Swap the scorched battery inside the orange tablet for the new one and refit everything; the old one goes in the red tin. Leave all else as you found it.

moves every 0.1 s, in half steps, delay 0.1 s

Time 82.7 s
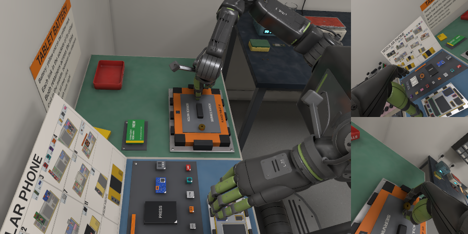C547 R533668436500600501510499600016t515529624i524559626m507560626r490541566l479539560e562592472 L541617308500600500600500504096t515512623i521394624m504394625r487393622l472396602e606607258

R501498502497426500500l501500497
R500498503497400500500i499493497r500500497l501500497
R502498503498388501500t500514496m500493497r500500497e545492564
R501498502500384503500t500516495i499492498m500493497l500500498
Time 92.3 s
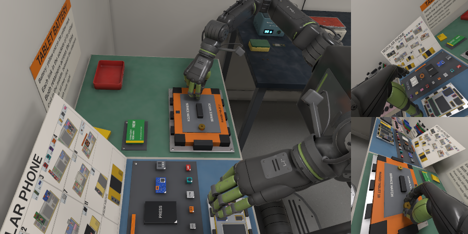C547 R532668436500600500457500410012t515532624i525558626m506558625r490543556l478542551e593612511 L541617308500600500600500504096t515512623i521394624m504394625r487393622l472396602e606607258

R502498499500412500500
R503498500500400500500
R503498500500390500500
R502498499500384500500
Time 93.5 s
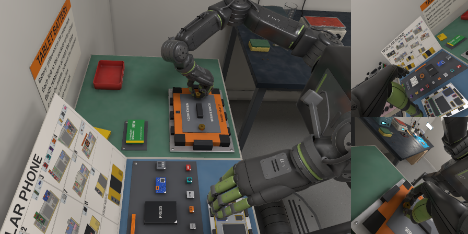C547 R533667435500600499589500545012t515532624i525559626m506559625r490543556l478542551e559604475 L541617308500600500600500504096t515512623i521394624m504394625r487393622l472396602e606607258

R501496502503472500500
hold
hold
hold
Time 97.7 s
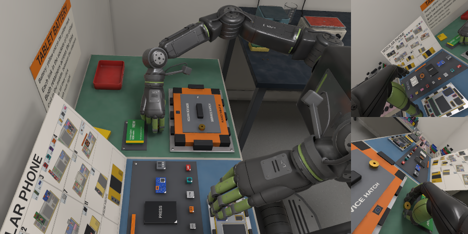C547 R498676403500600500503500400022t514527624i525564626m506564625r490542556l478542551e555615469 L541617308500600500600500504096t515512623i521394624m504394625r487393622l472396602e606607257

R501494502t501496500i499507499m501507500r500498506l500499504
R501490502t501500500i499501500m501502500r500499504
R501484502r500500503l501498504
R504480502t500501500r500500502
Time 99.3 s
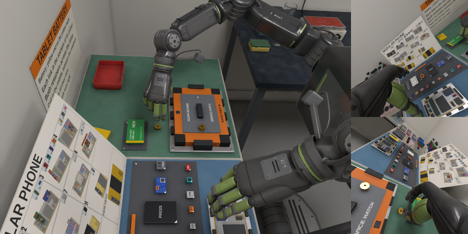C547 R502660402500600501465501406020t515531623i524566625m507566624r490540565l479539559e562597477 L541617308500600500600500504096t515512623i521394624m504394625r487393622l472396602e606607257

R526496495497572500500i500503501e535402480
R528498494499566498500
R523498497500556500500
R519496498500548500500e529424432
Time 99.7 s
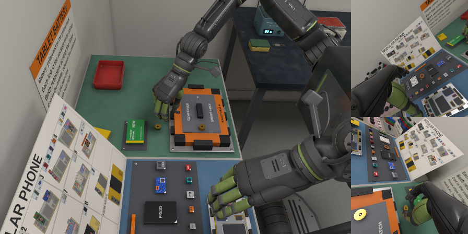C547 R508660401499600500425500434027t515526624i524569626m507568625r490540566l479539560e570574467 L541617308500600500600500504096t515512623i521394624m504394625r487393622l472396602e606607258

R517498499499544498500e517458457
R517498502499542498500e511476471
R517498502499544498500e510478470
R522498498500556500500e504486472
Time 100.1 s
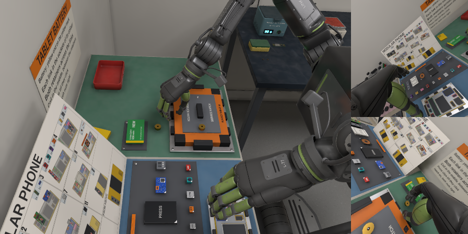C547 R511659401500600500408500462027t515526624i524569626m507568625r490540566l479539560e574567459 L541617308500600500600500504096t515512623i521394624m504394625r487393622l472396602e606607258

R525498496500566500500e492504483
R529498495500574500500e477522490
R533500497500586500500e465536487
R534498499500594500500e456544473
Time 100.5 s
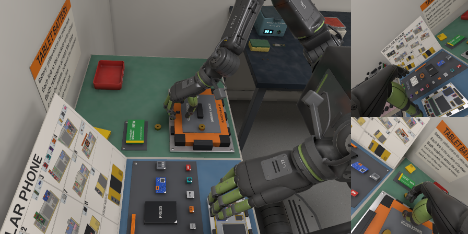C547 R517659400500600500401500517027t515526624i524569626m507568625r490540566l479539560e569570456 L541617308500600500600500504096t515512623i521394624m504394625r487393622l472396602e606607258

R536500497500596500500e452552464
R539500495499596498500e449566464
R539500495500596497500e460558455
R539500498500596497500e479530440
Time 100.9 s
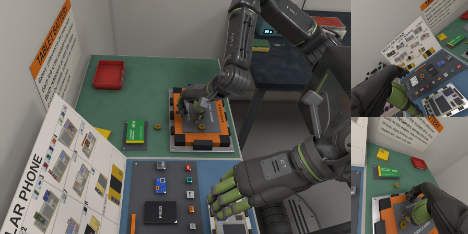C547 R525659399499600500437500578027t515526624i524569626m507568625r490540566l479539560e560582448 L541617308500600500600500504096t515512623i521394624m504394625r487393622l472396602e606607258

R539500498500596497500e492510438
R536506497500594497500e492512448
R530514497500584500500
R524524499500562500500
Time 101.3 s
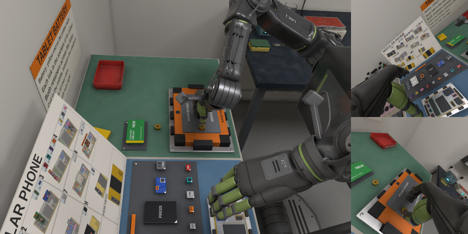C547 R532661398499600500501500600027t515526624i524569626m507568625r490540566l479539560e558585437 L541617308500600500600500504096t515512623i521394624m504394625r487393622l472396602e606607258

R514534502499530498500e494516482
R507534502e499504483
R503518500500500500500e500502487
R503508500500500500500e499502493
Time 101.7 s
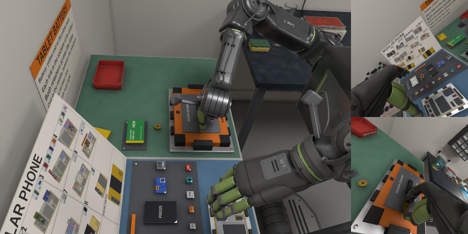C547 R534667398500600500514500599027t515526624i524569626m507568625r490540566l479539560e557587434 L541617308500600500600500504096t515512623i521394624m504394625r487393622l472396602e606607258

hold
hold
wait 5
Rt500505500i500494500m500496500
R501500502
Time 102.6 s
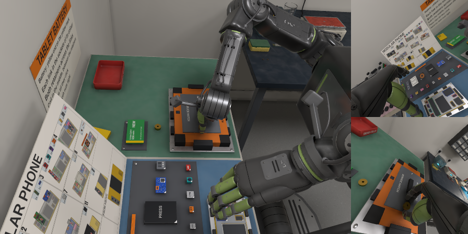C547 R534668398500600500514500599027t515526624i524568626m507568625r490540566l479539560e557587434 L541617308500600500600500504096t515512623i521394624m504394625r487393622l472396602e606607258

R501500502500498500500i500494500m500496500
Rt500499500i500494500m500496500
Ri500494500m500496500
R504500502500496500500i500494500m500496500
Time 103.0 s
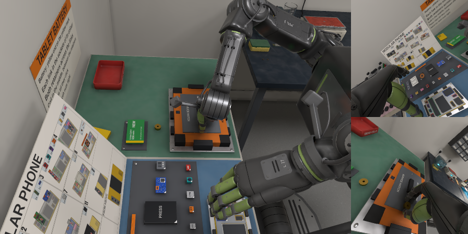C547 R534668398500600500514500599018t515529624i524561626m507562625r490540566l479539560e557587434 L541617308500600500600500504096t515512623i521394624m504394625r487393622l472396602e606607258

R504500502498480501500i500499499m500495500
R503498500498458501500t501504499i499496498m500499499l500500499
R501498502500426500500t501514497i498492497m499495498r500500498l500500498
R501498502500398500500t502523493i498486496m499492496r500500497l501500497
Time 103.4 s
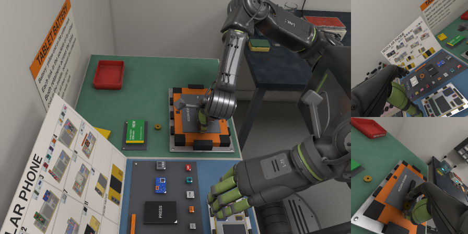C547 R534668398500600500490500599016t515528624i524560626m507559625r490540566l479539560e558585437 L541617308500600500600500504096t515512623i521394624m504394625r487393622l472396602e606607258

R501498502500388500500t502525491i497485494m499490495r500500497e500502568
R500498503498386501500t502524491i497483493r500500497l501501497e495520592
R498498501498386501500i496482493m500490495r500500497
R500496500498386501500t503524491i497483494m500491496r500500497l500500498
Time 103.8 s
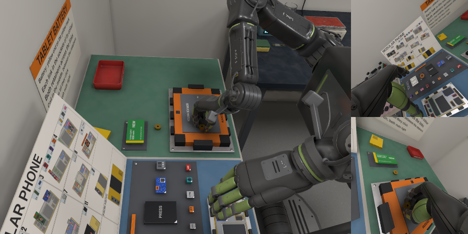C547 R534668398500600500418500558012t514531624i524559626m506558624r490540562l479540556e559586454 L541617308500600500600500504096t515512623i521394624m504394625r487393622l472396602e606607258

R500496500500386500500r500500497l500500498e528504605
R503498500500386500500
R503498500498394501500r500501497l500501498e535516594
R503498500498404501500
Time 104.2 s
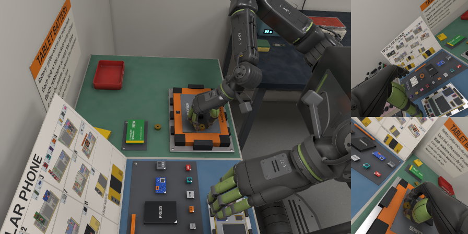C547 R534668398500600500403500476012t514531624i524559626m506558624r490540559l479540554e565588476 L541617308500600500600500504096t515512623i521394624m504394625r487393622l472396602e606607258

R503498500500416500500
R503498500499432498500r499501498l500501498
R503498500499442498500e513494513
R503496500500446500500e505510516
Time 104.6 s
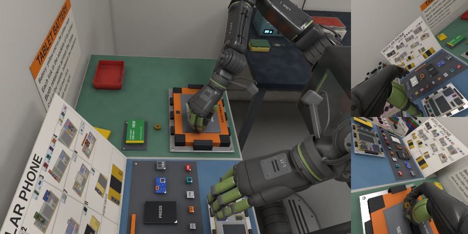C547 R534668398500600500433500426012t514531624i524559626m506558624r490541557l478541552e570589483 L541617308500600500600500504096t515512623i521394624m504394625r487393622l472396602e606607257

R503496500498446501500t503523492r500502499e495550526
R501498502498442501500t503520493i497484494m499492497e488582530
R501498502500438500500t503517495i498487495m500494498e483592521
R501498502500438500500e482592509
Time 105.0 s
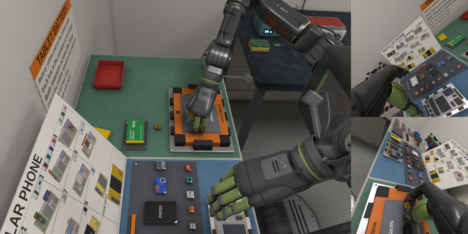C547 R534668397500600500470500405012t514531624i524559626m506558625r490543556l478542551e568604489 L541617308500600500600500504096t515512623i521394624m504394625r487393622l472396602e606607257

R501498502501428502500i497487495e475592487
R502498503501408502500e465586464
R502498503500394500500t503520493i496486494m499493496
R502498503500388500500t504523492i496484494m499492496
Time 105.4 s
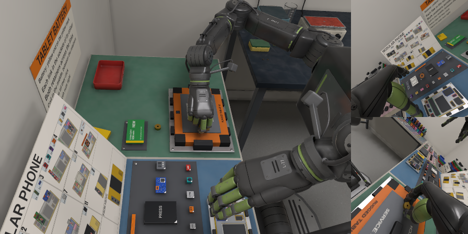C547 R534668397500600500530500405013t514530624i525558626m507558625r490543556l478542551e561621481 L541617308500600500600500504096t515512623i521394624m504394625r487393622l472396602e606606257

R504498502500384500500t503520494i497485495m499493497e453506407
R504498502501382502500t503522493i497484494m500492497e459486398
R502498503500384503500t503525491i497483493m500492496
R502498503500384503500e475474403
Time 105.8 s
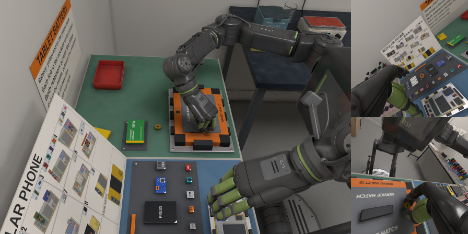C547 R534668397500600500592500462013t515530624i525558626m506557625r490543556l478542551e552621461 L541617308500600500600500504096t515512623i521394624m504394625r487393622l472396602e606607258

R502498503501384502500e486446410
R501498504501384502500i495484493e495432418
R500498503501406502500
R500496503501454502500
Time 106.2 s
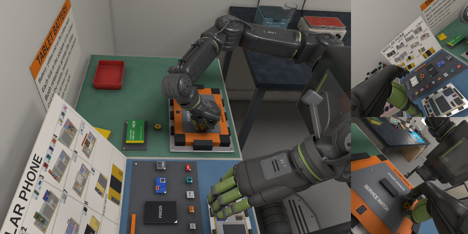C547 R534668397501600499589499545012t514531624i525558626m507558625r490543556l478542551e550611445 L541617308500600500600500504096t515512623i521394624m504394625r487393622l472396602e606607258

hold
R500498503500498503500
Rt504522492m499493497
Rt505524491i496482493m499492496
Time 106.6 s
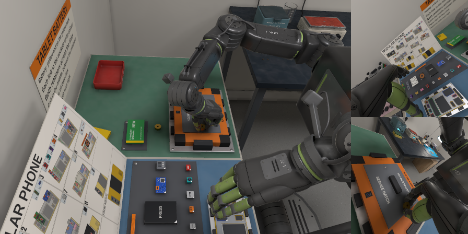C547 R534668397501600500583499555012t514531624i524559626m507558624r490543556l478542551e550611444 L541617308500600500600500504096t515512623i521394624m504394625r487393622l472396602e606607258

Rt503514496i498490497m500495498
Rt500501500i500499500m500499500
R501498502501508502500t500498500i501502500m500502500
R501498502501522502500t500496500i500503500m500504500e501496504
